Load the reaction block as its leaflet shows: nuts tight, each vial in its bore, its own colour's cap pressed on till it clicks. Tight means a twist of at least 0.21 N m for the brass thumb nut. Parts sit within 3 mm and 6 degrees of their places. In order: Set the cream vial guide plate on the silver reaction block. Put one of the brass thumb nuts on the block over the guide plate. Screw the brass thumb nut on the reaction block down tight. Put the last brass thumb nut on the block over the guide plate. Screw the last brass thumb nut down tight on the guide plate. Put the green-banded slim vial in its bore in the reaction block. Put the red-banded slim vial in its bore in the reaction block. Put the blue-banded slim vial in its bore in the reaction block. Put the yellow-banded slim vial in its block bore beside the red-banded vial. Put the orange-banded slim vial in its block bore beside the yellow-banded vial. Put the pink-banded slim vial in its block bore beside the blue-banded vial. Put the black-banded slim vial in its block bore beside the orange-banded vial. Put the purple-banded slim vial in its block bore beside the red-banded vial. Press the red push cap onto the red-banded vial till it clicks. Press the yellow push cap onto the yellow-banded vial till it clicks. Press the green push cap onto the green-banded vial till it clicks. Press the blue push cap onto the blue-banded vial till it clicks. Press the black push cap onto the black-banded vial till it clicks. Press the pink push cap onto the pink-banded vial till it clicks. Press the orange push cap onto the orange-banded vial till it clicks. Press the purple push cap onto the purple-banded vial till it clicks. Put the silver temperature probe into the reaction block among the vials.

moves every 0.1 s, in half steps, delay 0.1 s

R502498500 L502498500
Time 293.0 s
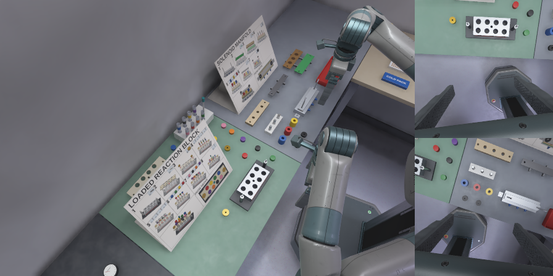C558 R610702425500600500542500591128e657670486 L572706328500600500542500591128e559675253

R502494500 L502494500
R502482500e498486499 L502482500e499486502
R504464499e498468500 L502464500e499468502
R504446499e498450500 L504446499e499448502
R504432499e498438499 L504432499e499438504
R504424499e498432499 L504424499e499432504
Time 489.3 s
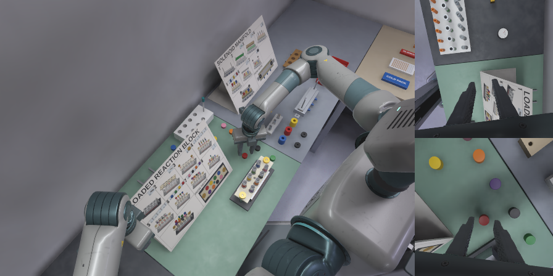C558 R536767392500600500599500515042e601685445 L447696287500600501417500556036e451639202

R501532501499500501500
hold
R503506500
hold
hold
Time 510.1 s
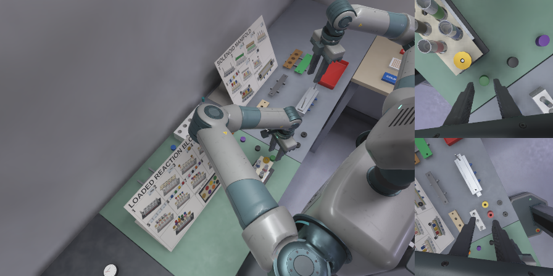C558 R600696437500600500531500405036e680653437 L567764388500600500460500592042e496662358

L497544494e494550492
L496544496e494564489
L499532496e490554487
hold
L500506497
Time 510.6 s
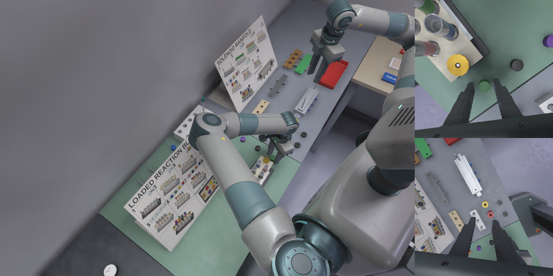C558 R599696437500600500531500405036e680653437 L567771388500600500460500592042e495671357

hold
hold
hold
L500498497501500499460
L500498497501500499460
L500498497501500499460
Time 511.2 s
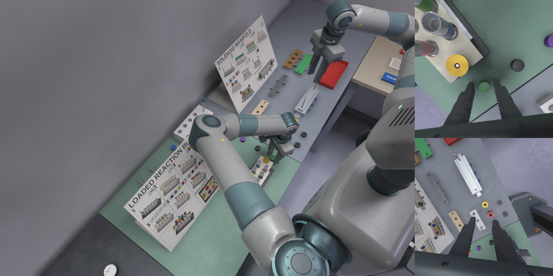C558 R600696437500600500531500405036e680653437 L567772388500600500460500592024e495672356

L500498497500500500500
L500492497
L500466497
L500434497
L497396494
L493374490
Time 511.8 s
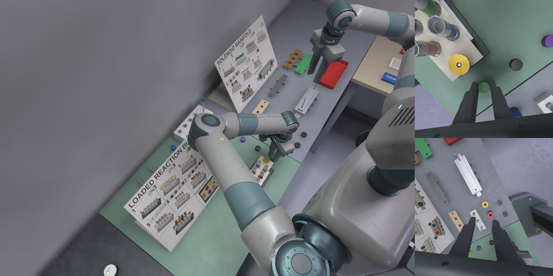C558 R600696437500600500531500405036e680653437 L567766388500600501460500592024e493667356

L478364476500502500500
L461370460500506500500
L434394436500508500500
L413422418499510501500
L397450405497510500500
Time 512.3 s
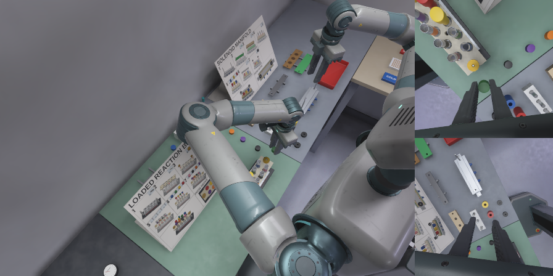C558 R600696437500600500531500405036e680653437 L560743382500600501462499593024e481651351

L392468401497512500500e394464417
L401480407497510500500
L415486418499510501500
L444492443
L468496467
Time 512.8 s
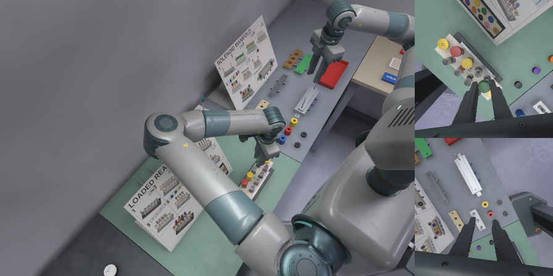C558 R599696437500600500531500405036e681653437 L541737365500600501469499595024e464646336

hold
hold
hold
hold
hold
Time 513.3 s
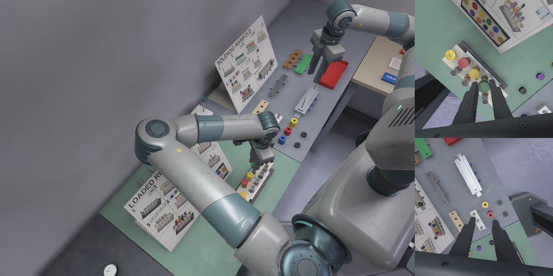C558 R600696438500600500531500405036e681653437 L539737363500600500470500595024e463645334

hold
L507514501
L510530504
L511538503
L507536501
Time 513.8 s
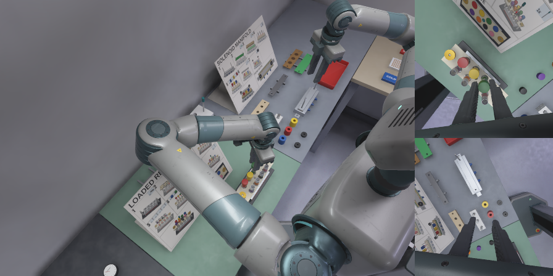C558 R600696437500600500531500405036e680653437 L540739363500600500470500595024e464648336

L503530500
L500528497
L500526497
L500524497
L500518497
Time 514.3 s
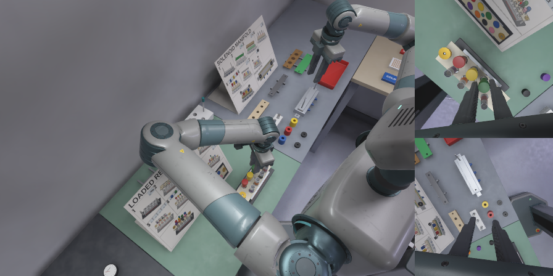C558 R599696437500600500531500405036e680653437 L540745363500600500470500595024e464653337

L500510497
L500496497
L499484496
L500482497
L500482497
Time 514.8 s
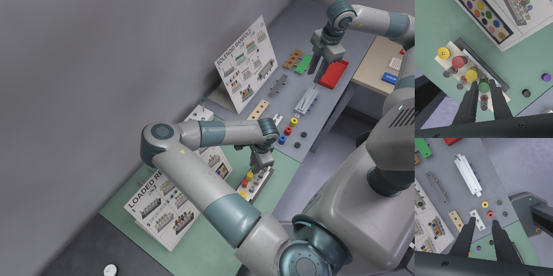C558 R599696437500600500531500405036e680653437 L540745364500600500470500595024e464652336

hold
hold
hold
hold
L500508497e503500503
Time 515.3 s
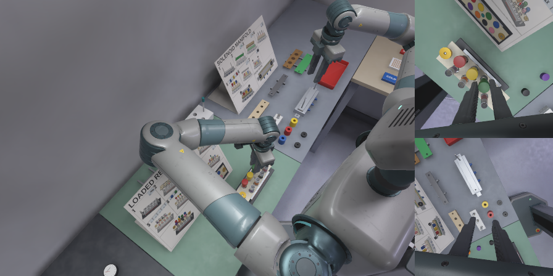C558 R600696437500600500531500405036e681653437 L540743364500600500470500595024e464651336

L500514497
L500514497
L500508497500500500514
L500502497500500500505
L500494497
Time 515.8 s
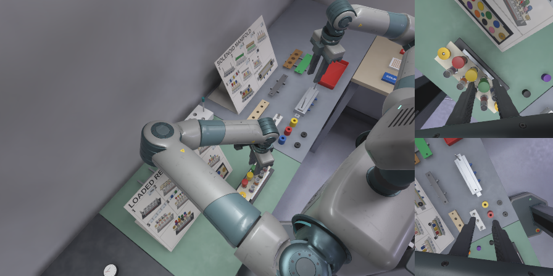C558 R600696437500600500531500405036e680653437 L540746364500600500470500595031e464652337

L499468499
L493440507500502500500
L472426534500506500500
L450432566500512500500
L428452594500516500500
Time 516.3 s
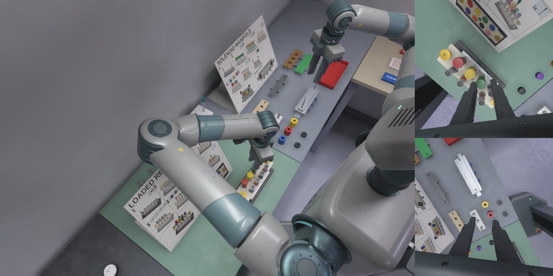C558 R600696437500600500531500405036e680653437 L537736368500600500472500596029e463645335

L417472612501520499503
L410488619501522499500e491502492
L408494623501522499504e501506501
Re501496499 L408498623501522501500
L408498623501522501505
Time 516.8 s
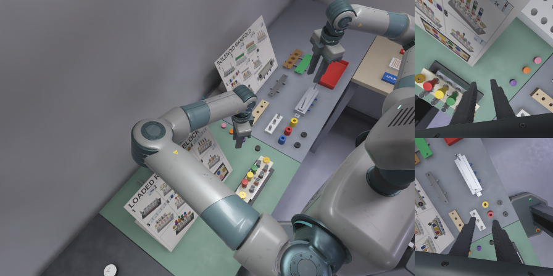C558 R599696437500600500531500405036e681653437 L520733391501600500486501599033e461645333

L407496624501522501500
L406498623501522501500
L406500620503522500500
L401500616504522501503
L391500603503526503500
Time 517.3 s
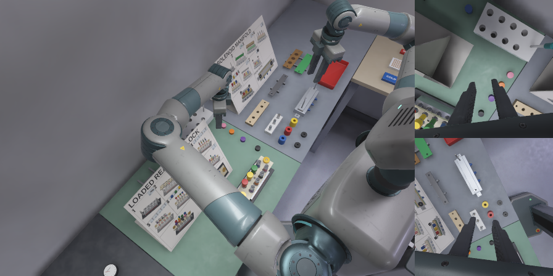C558 R599696437500600500531500405036e681652437 L502733415501600499501501600037e467649339

L380500584503528503500
L366498546503530503500
L359498505503530503503
L359500461503528503500
L367500427501528501500
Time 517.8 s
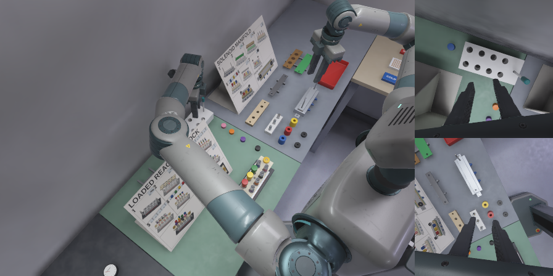C558 R600696438500600500531500405036e681652437 L477733424500600500520500598040e467653339

L378502404501524501500
L390510396500522500500
L410542407500518500500
L432580426500514500504
L458616454
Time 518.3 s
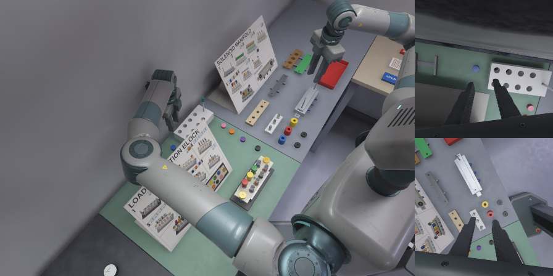C558 R599696437500600500531500405036e681652436 L457738407500600501534499594044e452655323

L477634475500504500497
L491632489
L498616493
L501578496
hold
